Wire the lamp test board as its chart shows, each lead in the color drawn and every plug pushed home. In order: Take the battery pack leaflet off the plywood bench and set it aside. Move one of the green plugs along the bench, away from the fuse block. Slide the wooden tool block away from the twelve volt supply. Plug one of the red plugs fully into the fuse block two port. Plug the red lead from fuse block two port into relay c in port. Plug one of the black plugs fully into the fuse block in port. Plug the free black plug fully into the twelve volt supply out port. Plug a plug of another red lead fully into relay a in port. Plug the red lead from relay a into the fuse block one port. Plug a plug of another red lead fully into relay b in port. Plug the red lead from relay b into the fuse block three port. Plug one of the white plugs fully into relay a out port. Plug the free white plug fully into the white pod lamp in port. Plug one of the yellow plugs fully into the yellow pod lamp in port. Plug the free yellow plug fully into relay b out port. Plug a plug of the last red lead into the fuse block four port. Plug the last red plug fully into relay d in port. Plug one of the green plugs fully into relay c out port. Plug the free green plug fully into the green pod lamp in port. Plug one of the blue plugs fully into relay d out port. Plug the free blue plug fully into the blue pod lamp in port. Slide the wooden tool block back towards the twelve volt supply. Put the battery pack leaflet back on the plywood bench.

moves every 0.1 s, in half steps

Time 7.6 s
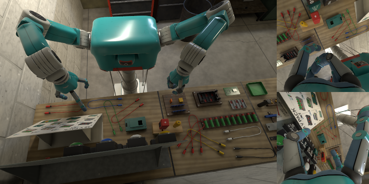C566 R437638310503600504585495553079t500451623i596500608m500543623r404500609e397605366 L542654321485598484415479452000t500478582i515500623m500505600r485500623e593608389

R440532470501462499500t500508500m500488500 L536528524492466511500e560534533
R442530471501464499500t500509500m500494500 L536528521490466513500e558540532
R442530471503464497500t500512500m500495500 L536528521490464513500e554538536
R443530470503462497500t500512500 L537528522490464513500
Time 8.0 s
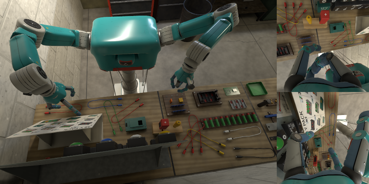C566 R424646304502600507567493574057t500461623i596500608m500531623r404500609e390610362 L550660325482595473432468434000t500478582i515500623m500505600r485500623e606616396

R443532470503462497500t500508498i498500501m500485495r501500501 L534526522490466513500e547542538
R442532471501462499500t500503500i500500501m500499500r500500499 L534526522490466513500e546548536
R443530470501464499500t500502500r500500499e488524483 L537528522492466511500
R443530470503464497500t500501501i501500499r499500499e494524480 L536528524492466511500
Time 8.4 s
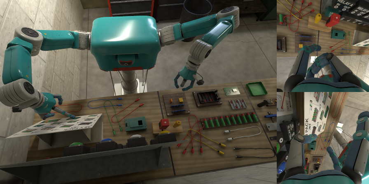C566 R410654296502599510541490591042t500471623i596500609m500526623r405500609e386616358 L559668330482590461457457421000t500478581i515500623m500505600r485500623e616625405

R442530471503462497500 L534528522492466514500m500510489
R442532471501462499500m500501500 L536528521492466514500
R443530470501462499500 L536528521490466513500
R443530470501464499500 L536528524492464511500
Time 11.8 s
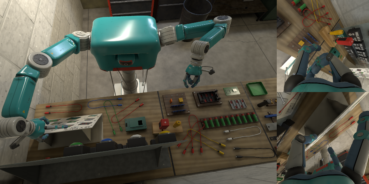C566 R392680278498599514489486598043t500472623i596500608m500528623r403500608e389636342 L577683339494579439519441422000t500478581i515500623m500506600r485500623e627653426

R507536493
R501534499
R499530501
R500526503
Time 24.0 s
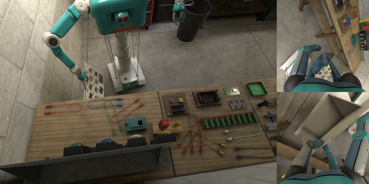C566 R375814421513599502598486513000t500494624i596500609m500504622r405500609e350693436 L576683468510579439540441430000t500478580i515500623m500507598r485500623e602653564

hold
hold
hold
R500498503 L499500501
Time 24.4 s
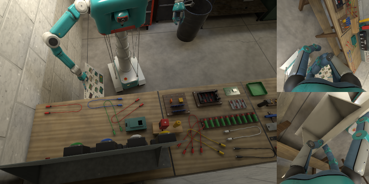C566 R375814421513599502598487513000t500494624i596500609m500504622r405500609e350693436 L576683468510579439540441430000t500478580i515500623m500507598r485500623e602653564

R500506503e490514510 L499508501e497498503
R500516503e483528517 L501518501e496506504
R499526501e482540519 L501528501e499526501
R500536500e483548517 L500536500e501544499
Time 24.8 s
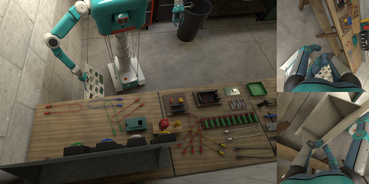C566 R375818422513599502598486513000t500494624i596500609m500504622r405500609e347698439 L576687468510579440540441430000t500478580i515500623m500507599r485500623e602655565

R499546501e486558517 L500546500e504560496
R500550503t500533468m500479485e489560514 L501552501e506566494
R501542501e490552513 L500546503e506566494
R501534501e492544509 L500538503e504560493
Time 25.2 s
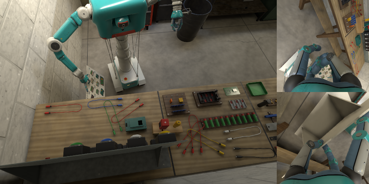C566 R375829422513599502598487513000t500494624i596500609m500504622r405500609e345710442 L576698468510579440540441430000t500478580i515500623m500507598r485500623e603668564

R500534500e492542509 L500534500500500500500e506560491
R500536503e492544509 L501536501e506564489
R500532500e492540506 L500534500e506564489
R500534503e492542506 L500540500e506562489
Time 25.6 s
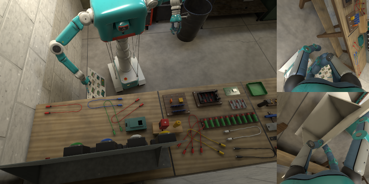C566 R375838422513599502598486513000t500494624i596500609m500504622r405500609e344720443 L576706468510579440540441430000t500478580i515500623m500507599r485500623e604681562

R499538501e492548509 L501548499503500500500e504556490
R500540500e493548507 L500550497504500501500e503546491
R501540501e493548507 L501550496e503544491
R501540501e493550507 L501552496503500503500e503546494
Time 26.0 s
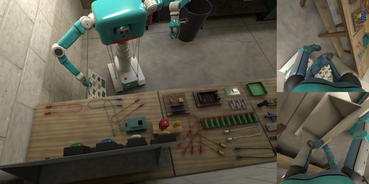C566 R375847422513599502598487513000t500494624i596500609m500504622r405500609e342730445 L577717467510580441540443429000t500478580i515500623m500507598r485500623e605692560

R500538503e493548507 L501550496504500501500e501544493
R500536500e493546507 L503550497e503544491
R500534500e493544507 L501548496503500500500e501542493
R500534500e493544507 L500548497504500501500e503542491
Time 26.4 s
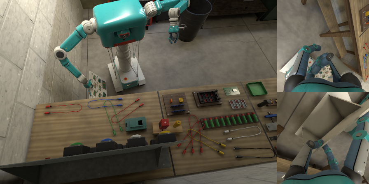C566 R375856422513599502598487513000t500494624i596500609m500504622r405500609e341740446 L577729466509582443541445427000t500478580i515500623m500507598r485500623e605702558

R499538501e494548509 L501550496504500501500e503542491
R500534500e494544509 L501546496e501540493
R501532501e493544510 L501546496503500503500e501538493
R501528499e490542510 L503542497504500501500e503538491
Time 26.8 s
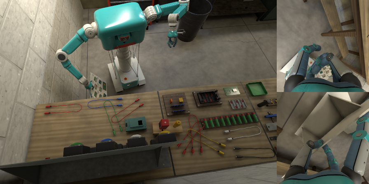C566 R375863422513599502598487513000t500494624i596500609m500504622r405500609e339750448 L577738465508583445541447426000t500478580i515500623m500507598r485500623e606710556

R500522500e489538511 L503534497e503542489
R500512497e489528514 L500520500e503530491
Re493516513 L500506500e500510497
hold
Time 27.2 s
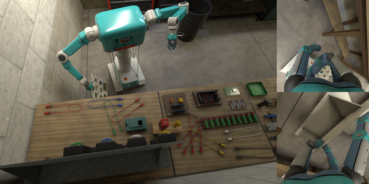C566 R375868422513599502598487513000t500494624i596500609m500504622r405500609e337756451 L577745464508584447541448425000t500478580i515500623m500507598r485500623e606716555

hold
L499500501501500501500
hold
R497500500
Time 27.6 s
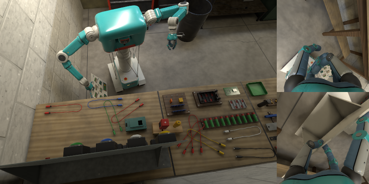C566 R375868422513599502598487513000t500494624i596500609m500504622r405500609e337756451 L577745464508584447542449425000t500478580i515500623m500507598r485500623e606716555

R483510500 L501498501
R467524499
R453538499
R443544498499500499500
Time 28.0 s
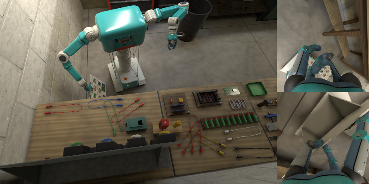C566 R368873421513599502598486512000t500494624i596500609m500504622r405500609e338759452 L577745464507584447542449425000t500478580i515500623m500507598r485500623e606716555

R439548499
R438548498
R439548496
R441546498
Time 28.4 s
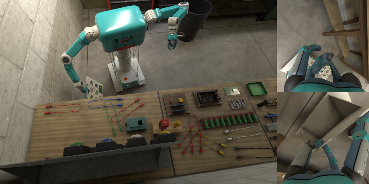C566 R357883421514599501598486512000t500494624i596500609m500504622r405500609e341768455 L577745464507584447542449425000t500478580i515500623m500507598r485500623e606716555

R445542496
R452538498500498500500
R463528498
R476516499
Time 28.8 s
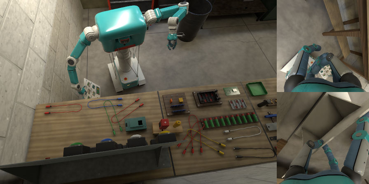C566 R346893420514599502598486513000t500494624i596500609m500504622r405500609e349780458 L577745464507584447542449425000t500478580i515500623m500507598r485500623e606716555

R487504499499500499500
hold
hold
hold
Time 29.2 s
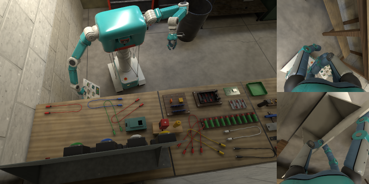C566 R344895420515599501598485513000t500494624i596500609m500504622r405500609e351782458 L577745464507584447542449425000t500478580i515500623m500507598r485500623e606716555

hold
hold
R501496499
R503496497 L500498503e503514497
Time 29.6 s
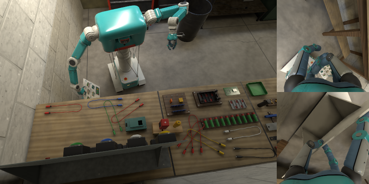C566 R344895420514599501598486513000t500494624i596500609m500504622r405500609e351782458 L577745464507584447542449425000t500478580i515500623m500507598r485500623e606716555

Le501512499
hold
hold
hold
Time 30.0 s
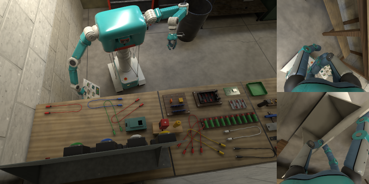C566 R344895420514599501598486513000t500494624i596500609m500504622r405500609e352782457 L577745464507584447542449425000t500478580i515500623m500507598r485500623e607717554

R500494500 L500500500
Re482494502 L501516504503498500500e501514499
R499494501e470492502 L503532506507498501500m500509489e501528499
Re463492500 L503534503506500503500e501534496
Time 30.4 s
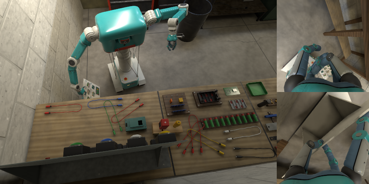C566 R344895420514599501598486513000t500494624i596500609m500504622r405500609e349781457 L578748465508585448542450424000t500478580i515500623m500507598r485500623e607720554

Re463490498 L501536499e503534494
Re463492498 L501544499504500501500e503540491
Re465492496 L501548496504500501500e504540490
Re469494495 L503550494504500501500e503542489
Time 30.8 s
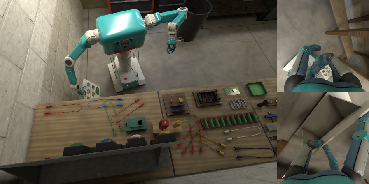C566 R344895420514599501598486513000t500494624i596500609m500504622r405500609e341780457 L578759464506587452543454422000t500478580i515500623m500507598r485500623e607728552

Re474494495 L501548496504500501500e504540490
Re480496495 L503546497504500501500e504538490
R500496500501500499500e484498496 L501538499504500501500e503530491
Re487500496 L501530499e501524493
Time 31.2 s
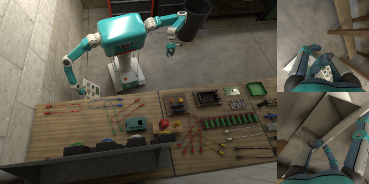C566 R344894420514599501598486513000t500494624i596500609m500504622r405500609e337779455 L578768463505589454543457421000t500478580i515500623m500508597r485500623e608736550

R501498501 L500520497501500501500e503516494
L500508500e501508496
hold
hold
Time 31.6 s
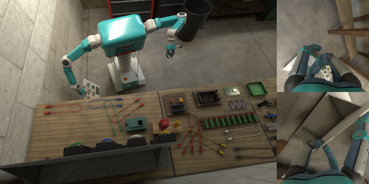C566 R344894420514599502598486513000t500494624i596500609m500504622r405500609e335778455 L579772463505589455543458420000t500478580i515500623m500507598r485500623e608738550

hold
hold
hold
hold
hold
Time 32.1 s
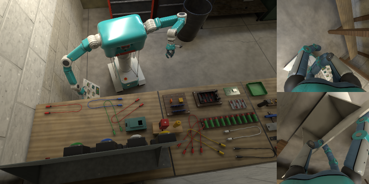C566 R344895420514599502598485513000t500494624i596500609m500504622r405500609e336779455 L579772463505589455543458420000t500478580i515500623m500508597r485500623e608738550

hold
hold
R500498500
R499502501
R500506500
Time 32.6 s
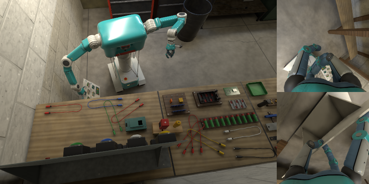C566 R344895420514599502598485513000t500494624i596500609m500504622r405500609e336779455 L579772463505589455544458420000t500478580i515500623m500507598r485500623e608738550

R500506500
R501506501
R499506501
R499508501
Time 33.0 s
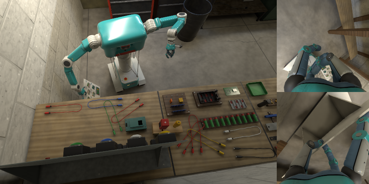C566 R344897420514599502598485513000t500494624i596500609m500504622r405500609e337782455 L579772463505589455543458420000t500478580i515500623m500507598r485500623e608739550

R500508500500500500500
R500508500
R500506500
R500506500
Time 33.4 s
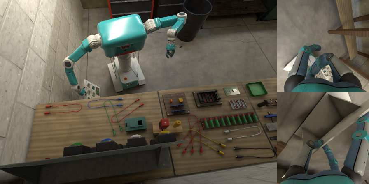C566 R344900420514599502598486513000t500494624i596500609m500504622r405500609e338784455 L579772463505589455544458420000t500478580i515500623m500507598r485500623e608739550

R500506500
R500508500
R500508500
R501506501
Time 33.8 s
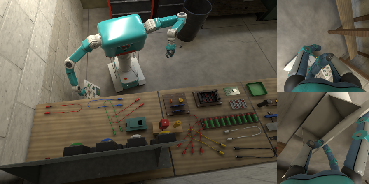C566 R344902420514599502598486513000t500494624i596500609m500504622r405500609e340787455 L579772463505589455544458420000t500478580i515500623m500507598r485500623e608739550

R499506501
R499506501
R501508501
R501494501
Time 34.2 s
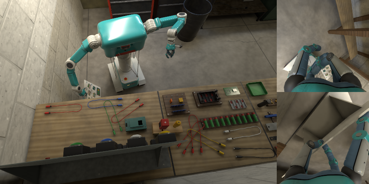C566 R343904420514599502598486513000t500494623i596500609m500504622r405500609e341789456 L579772463505589455544458420000t500478580i515500623m500508597r485500623e608738550

hold
hold
hold
hold
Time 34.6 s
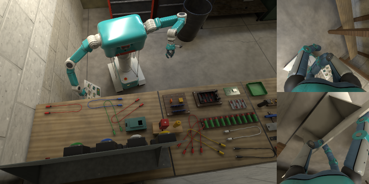C566 R344904420514599502598486513000t500494623i596500609m500504622r405500609e340788456 L579772463505589455543458420000t500478580i515500623m500507598r485500623e608739550

hold
R493498499
R484502499
R482502499
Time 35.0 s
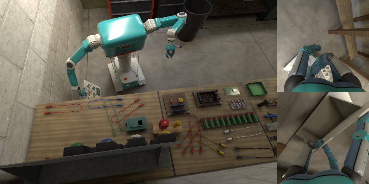C566 R342904420514599502598486513000t500494623i596500609m500504622r405500609e341789456 L579772463505589455543458420000t500478580i515500623m500507598r485500623e608738550

R482502499
R483502497499500501500
R486502500m500477484
hold
